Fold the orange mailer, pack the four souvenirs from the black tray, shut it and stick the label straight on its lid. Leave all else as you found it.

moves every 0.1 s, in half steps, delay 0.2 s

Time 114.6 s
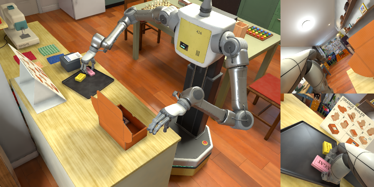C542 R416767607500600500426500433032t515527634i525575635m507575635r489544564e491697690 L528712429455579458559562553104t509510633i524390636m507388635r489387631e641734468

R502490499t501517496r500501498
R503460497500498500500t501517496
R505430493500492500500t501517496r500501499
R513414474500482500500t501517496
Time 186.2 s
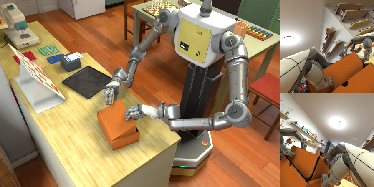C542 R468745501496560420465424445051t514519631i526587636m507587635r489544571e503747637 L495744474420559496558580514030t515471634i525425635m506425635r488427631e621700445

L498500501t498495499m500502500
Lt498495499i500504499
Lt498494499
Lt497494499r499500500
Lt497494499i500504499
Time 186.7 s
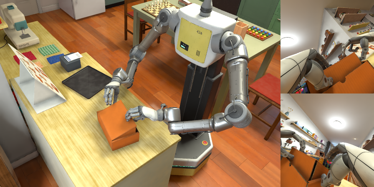C542 R468745501496559420465424445051t514519630i526587636m507587635r489544571e503747637 L495745474419559497558580513028t515470634i525426635m506426635r489428631e621700445

Lt497495498
Lt497495498
Lt497496499
Lt497496499
Lt497495499
Lt497495499
Lt497495499
Lt497495499
Lt497495499
Lt497496499
Lt497497500i500503500
Lt498498500
Lt498498500i500502500
Lt498499499
Lt499499499m501500500
Lt499500499r500499500
Lt499500500i500501499
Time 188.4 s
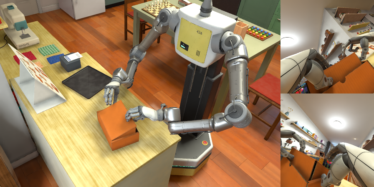C542 R468745501496559420465424445051t514520630i526587636m507587635r489544571e503747637 L495745474419559497558580513028t515471634i525426636m506426635r488428631e621700445

Lt499497500i500502499m499500500
Lt499494499i500503499m499501500
Lt499493499i500504500
Lt499494499
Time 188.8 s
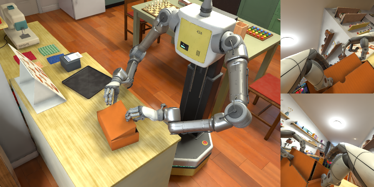C542 R468745501496559420465424445051t514520630i526587636m507587635r489544571e503747637 L495745474419559497558580513029t515472634i525426635m507426635r488427631e621700445

Lt498494498m500502499
R501502502 L501500502502498493500t499497499i500502499m500501499
R500490503 L503500503505496478500t500501500i500500499m500499500
R494480512500500500500 L503500503508492468500i500499500r500499500
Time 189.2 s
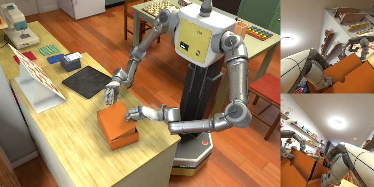C542 R468745501496559420465424445051t514519630i526587636m507587635r489544571e503747637 L495745474420560497559580513027t515469633i525426636m506426635r488427631e621700444

R485476525t498488500 L504500505508492465500t500502500i500499500m500499500e480454485
R479474535501506502500t500500502i500496500m500496500 L506502508508492465500t500502500i500499500m500499500r500498500
R483478537503514503500t501508503i500493500m500493500 L507504505508492468500i500499500m500499500
R488484536504522505500t502511503i500490500m500490500 L508514504506492472500t499505500i500495500m500496500r500495500
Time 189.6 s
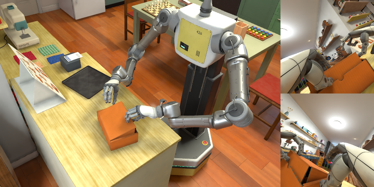C542 R466742503496560420465424445066t511504631i526587636m507587635r489544571e500745640 L496746475433574497573566520030t515471634i525425636m506424635r488426631e620694442

R490488532505530506500t502510501i500495500m500495500 L510524502505494481500t499506500m500495500r500495500
R491490530506532508500t501509500i500495500m500495500 L508532504506498485500m500496500r500496500e477488500
R491490530508532509500t501509500 L507534502504498486500t499503501r500498500
R490490532508534509500t502510500 L504526502501498489500
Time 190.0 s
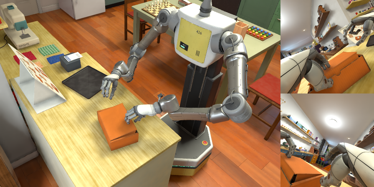C542 R462738511482562423458425449047t513514634i526577636m507578635r489544571e505747644 L498749476450586498583549527040t514476634i525420635m507419635r488421631e614686441

R489490534506534508500t500503499i500497499m500497499 L503510503t500501500i499500500
R490492532506532508500t500499500i500500499m500500499e545520479 Lm499503500
R488492530506532508500t500501500i500501500m500501500e540518476 Lm499505500
R488492530506534508500t500504500i500499500m500499500 L501508502503500497500m500506500
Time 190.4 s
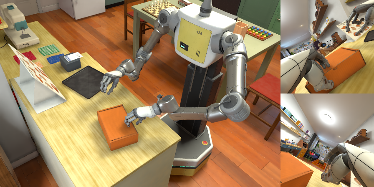C542 R459736519461564434451425456034t514524634i526574635m507574635r489544571e516753641 L499754476455589499586543528046t514479634i525419635m507414635r488418631e611684441

R488492530508534507500t501511498i499495499m500495499r500500498 L501508502m500507500r501500500
R493492523507526505500t500500501i500501500m500501500r500500501 Lm500508500
Rt500499501r500500501 Lm499509500
R500498503501504502500i500503501m500503501 Lm499510500
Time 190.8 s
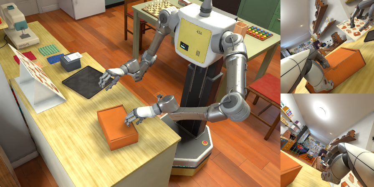C542 R455735527442565451445424466025t515530633i525571634m507571634r489544570e527757635 L499754476455589499586543528046t514479634i525419635m507414635r489418631e611684441

Lm499510499
Lm499511499
R491500520t501504500i500498500m500497500 L501500502502500499500m500511499
R477500557500498503500t501505500i500495500m500495500e491488559 L503482500m500512499
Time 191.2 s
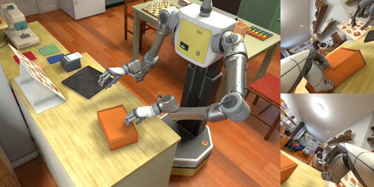C542 R455734528439564453444424467032t515527634i525575635m507575635r489544572e527758634 L499754476455589499586543528046t514479634i525419635m506415636r489418631e611684441

R465500590498498504500e492480589 L505460496500500500500
R459500605t500505499i500498499m500498499r500500499e500474595 L506438495m500501500
R460500607498500504500t500501500i500499500m500499500r500500499e507470592 L504436492499504498500m500495500
R459502605499498506500t500504499i500498500m500498500e515470585 L497450484499510493500m500493501
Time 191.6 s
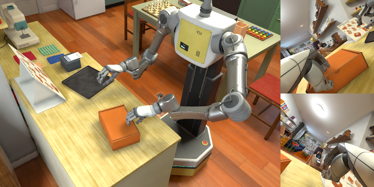C542 R450735538439564453446423466023t515531634i525571635m507571635r489544572e526755645 L499750475455589499586543528040t514479634i525419635m506426635r489418631e612681440

R458504604t501509498i500495499m500495499r500500498e519472577 L488470476497518487500
R457502602498500504500t500499500i501500500m500500501r500500501e523472566 L480486472496526483500
R458500604i500502501m500502501 L478494469496530480500
R459502605498500504500 L478494469496530480500
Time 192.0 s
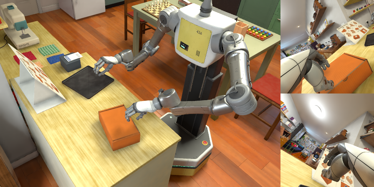C542 R441735561438562451448422466015t516536633i525568635m507568635r489544570e529749665 L499740472460591501590539521043t514479634i525419635m506420636r489418631e613668438

R459502605499500506500 L479494471498530481500
R459502605499500506500 L479494471496530483500
R458504604498500504500 L479494471495530481500
R458506604498500504500 L479494471496530480500
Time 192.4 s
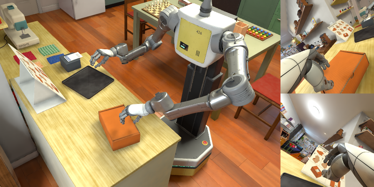C542 R430735586436559450451419467021t516533634i525570636m507570636r489544572e537742679 L494739465476597507597524496043t514479634i525419635m506419636r489418631e603654440

R459506602498500504500 L477496472496530480500
R459508602499500506500 L477496472495530481500
R459510602 L477496472495530481500
R459510602500500503500 L479496471495530478500
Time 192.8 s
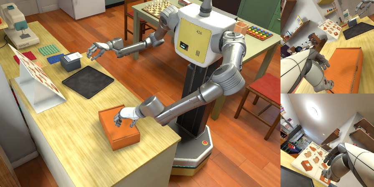C542 R422737606436557449453418467021t516533634i525570636m507570636r489544572e540740682 L489739459490599508596511476043t514479634i525419635m506419636r489418631e593647444

R459512602498500504500e483494504 L479496471495530478500e425522540
R460514600499500506500e477496500 L477496472495530481500e431546538
R465514590e473492504 L485498479496524485500e446548531
R472510577
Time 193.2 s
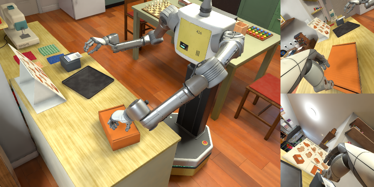C542 R412739628434555448456416467021t516533634i525570636m507570636r489544572e538738684 L485738453507600505589496454043t514479634i525419635m506419636r489418631e577647452

R483506552
R495500525 L507496499500500500500
R501498504
hold
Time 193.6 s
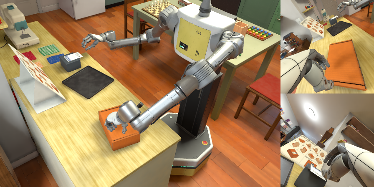C542 R406742645434553448458415467021t516533634i525570636m507570636r489544572e533736686 L482738450514599502583490445043t514479634i525419635m506419636r489418631e571652456

hold
hold
hold
R504496499 L507496499
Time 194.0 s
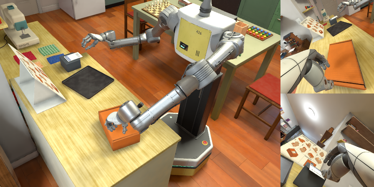C542 R405742646434554448457416467021t516533634i525570636m507570636r489544572e533735686 L483738450514599502583490445043t514479634i525419635m506419636r489418631e571652456

R503496497
L504498499
hold
hold
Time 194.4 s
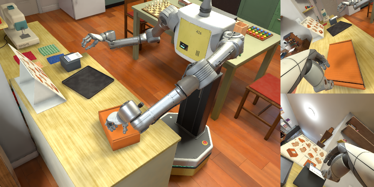C542 R405742645434554448457416467021t516533634i525570636m507570636r489544572e533735686 L483738450514599502583490445043t514479634i525419635m506419636r489418631e571652456

R496520495492500512500
R488542492483500524500
R484552487480500526500
R482550484480500524500
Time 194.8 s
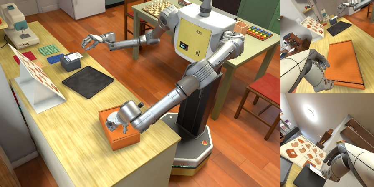C542 R405745645431548446462412471021t516533634i525570636m507570636r489544572e532738683 L483737450514599502583490445043t514479634i525419635m506419636r489418631e571652456

R482530484489500514500
R481508482497500505500
R481498482 L506496501
R483496483
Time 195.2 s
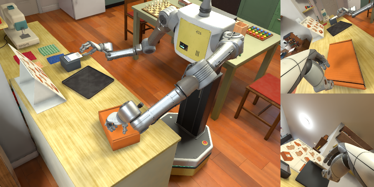C542 R399753641425531441476405481021t516532634i525570636m507570636r489544572e523747665 L483738450514599502583490445043t514479634i524419635m506419636r489418631e571652456

R490498490
hold
hold
Rt500501501i500497500m500497500
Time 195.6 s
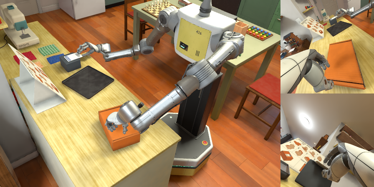C542 R396753638425531441476405481021t516532634i525570636m507570636r489544572e521747664 L483738449514599502583490445043t514479634i525419635m506419636r489418631e571652456

Rt501504501i500494500m500494500
R502496499t501505500i500494499
Rt501506500i500493500m500494500
Rt501505500i500494500m500494500
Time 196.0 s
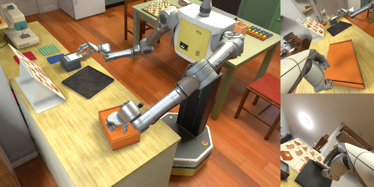C542 R396753638425531441475405481015t516535635i525566636m507566636r489544572e521747664 L483738450514599502583490445043t514479634i524419635m506419636r489418631e571652456

Rt501505500i500495500m500494500
Rt501505500i500494500m500494500
Rt501505500
Rt500502499i500498499m500498498
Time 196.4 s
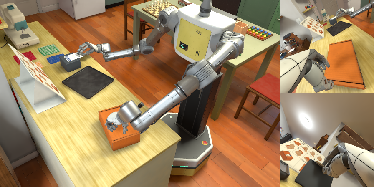C542 R396753638425531441475405481000t517542635i526558636m507558636r489544572e520747664 L483738450514599502583490445043t514479634i525419635m506419636r489418631e571652456

Rt501506497i499497498m500496497r500500498
Rt501507497i499496498r500500497
Rt501508498i499495498m499495498r500500497
Rt501507498r500500497
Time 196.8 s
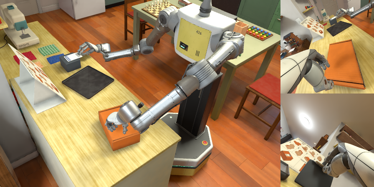C542 R396753638425531441475405481000t517543634i526557636m507557635r489544570e520747664 L483738449514599502583490445043t514479634i524419635m506419636r489418631e571652456

R504494499t501507498r500500497
R500476497r500500497
R498452494502502499500
R492426491502502496500t500507498r500501497
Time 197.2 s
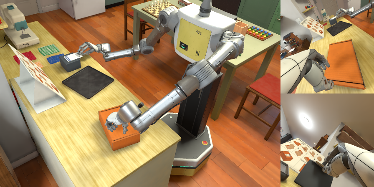C542 R396752638425531441475405481000t517543634i526557636m506557635r489544566e521747664 L483738450514599502583490445043t514479634i524419635m506419636r489418631e571652456

R491408486502502496500
R498400476502504496500
R510404458502504496500t500507498m500497499r500501498
R528432433505504496500
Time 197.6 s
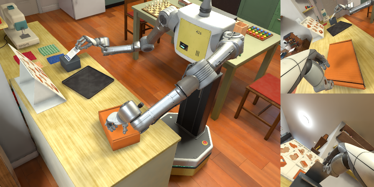C542 R394734635425535444472406480000t517543634i526556635m506556635r489545563e522743670 L483738450514599502583490445043t514479634i524419635m506419636r489418631e571652456

R543458413505504496500
R554480407502506496500
R558494404502504496500
R558498404502504496500
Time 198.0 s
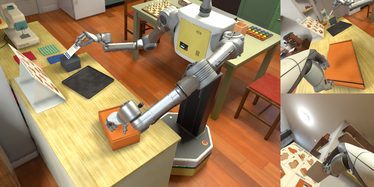C542 R400724620425539447468408478000t517543634i526556635m507556636r489545561e526743672 L483738450514599502583490445043t514479634i524419635m506419636r489418631e571652456

R558498404502504496500t500507498
R558500404503502495500t500507498
R558500404503502495500t500507498
R558498404503502495500t500507498
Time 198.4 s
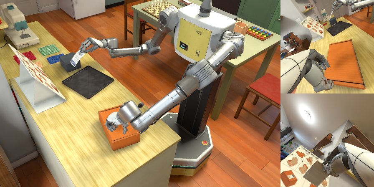C542 R412724600424543451463410478000t517543634i526556635m507556636r489545561e533749666 L483738450514599502583490445043t514479634i525419635m506419636r489418631e571652456

R558498404503504495500t500507498e502514468
R558498404503504495500t500507498
R557498405503502495500t500507498
R557500405503502495500t500507497
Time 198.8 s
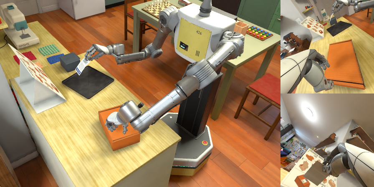C542 R426725576425548455458412477000t517544634i526556635m507556636r489545561e536753657 L483738449514599502583490445043t514479634i525419635m506419636r489418631e571652456

R558500404503502495500t500507497e498520437
R558498404503502495500t500507498e500518430
R558500407503504495500t500507498e504518422
R558498404503504495500t500507498e495512427
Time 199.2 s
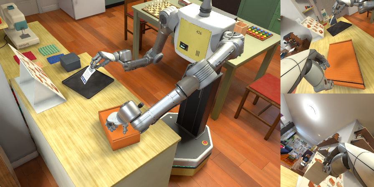C542 R436725558425552458455414476000t517543634i526556635m507556636r489545561e536757648 L483738449514599502583490445043t514479634i524419635m506419636r489418631e571652456

R558498404503502495500t500507498e467502444
R557500405503502495500t500507498e457498447
R555500406503504495500t499507498e449496441
R555498406503504495500t499507498e440490435
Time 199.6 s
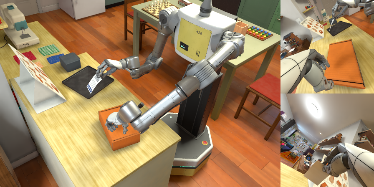C542 R449725537426555462451417475000t517543634i526556635m507556636r489545561e535759633 L483738449514599502583490445043t514479634i525419635m506419636r489418631e571652456

R555500406502502493500t499507498e440484430
R557500405502502493500t499507497e450482422
R558500407t499507497e447476419
R558498407t499507497e442470419
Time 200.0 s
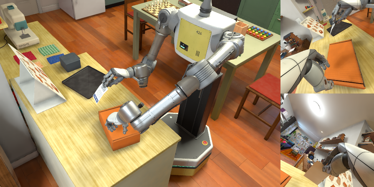C542 R460726516427559465446419475000t517544634i526556635m507556636r489545561e524758619 L483738449514599502583490445043t514479634i525419635m506419636r489418631e571652456

R555500406502498499500t499507498i499497499e439462415
R555500409t499507498e461464411
R553500413t499507498e498474412
R548498423t499507498e521482421
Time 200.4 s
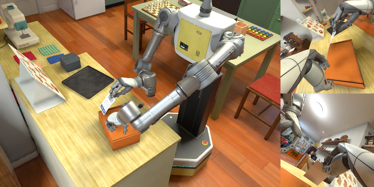C542 R473726496427560466446420475000t517543634i526556635m507556636r489545561e513752602 L483738449514599502583490445043t514479634i525419635m506419636r489418631e571652456

R539498440t499507498e522484438
R523498468t499507498
Rt499507498
Rt499507498
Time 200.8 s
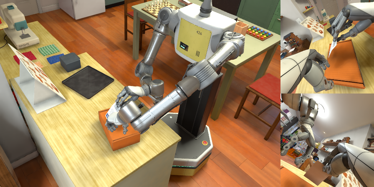C542 R482727480427560466446420475000t517544634i526557636m507556636r489545561e515747585 L483738449514599502583490445043t514479634i524419635m506419636r489418631e571651456

Rt499507497
R500498503500500500500t499507497
Rt499507497
R498502504t499507498
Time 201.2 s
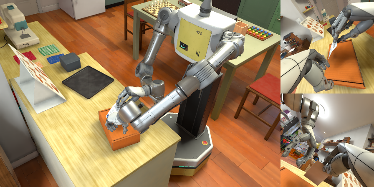C542 R482727480428560466445420474000t517543634i526557636m507556636r489545561e516747584 L483738449514599502583490445043t514479634i524419635m506419636r489418631e571652456

R492510506503496500500t499507498
R491518508503494500500t499507498
R494522505t499507498
R504522505t499507498
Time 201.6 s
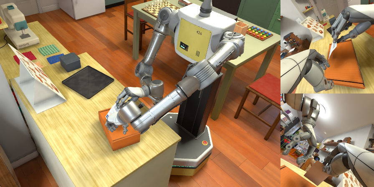C542 R481729480428561465446421472000t517543634i526557636m507556636r489545561e514747587 L483738449514599502583490445043t514479634i524419635m506419636r489418631e571652456

R516522510t499507498
R523524512t499507498
R523526512t498507498
R520530512t498507498
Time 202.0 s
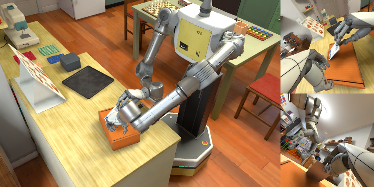C542 R483734482429561465446420472000t517544634i526557636m507556636r489545561e516749589 L483738449514599502583490445043t514479634i525419635m506419636r489418631e571652456

R519532510t498507497
R515534509t498507497e503504507
R511534507t498507497
R507526505t498507498
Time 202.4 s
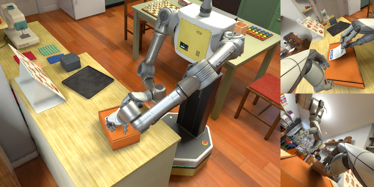C542 R487741483429561465446421472000t517544634i526557636m507556636r489545561e519751592 L483738449514599502583490445043t514479634i524419635m506419636r489418631e571652456

R504512505t498507498
Rt498507498
Rt498507498
Rt498507498
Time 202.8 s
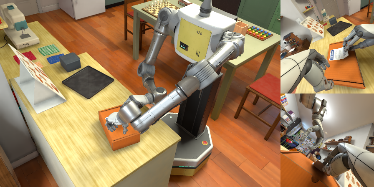C542 R488745484429561465446420472000t517543634i526557636m507556636r489545561e519752593 L483738449514599502583490445043t514479634i524419635m506419636r489418631e571652456

Rt498507498
Rt498507498
R498498504t498507497
Rt498507497
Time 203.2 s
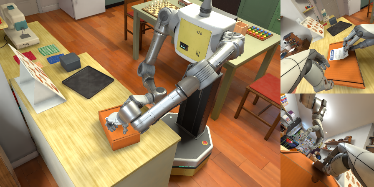C542 R488745484429561465446421472000t517544634i526557636m507556636r489545561e519752593 L483738449514599502583490445043t514479634i524419635m506419636r489418631e571652456

R499498506t498507497
Rt498507498
Rt498507498
Rt498507498 L499500508r499501500
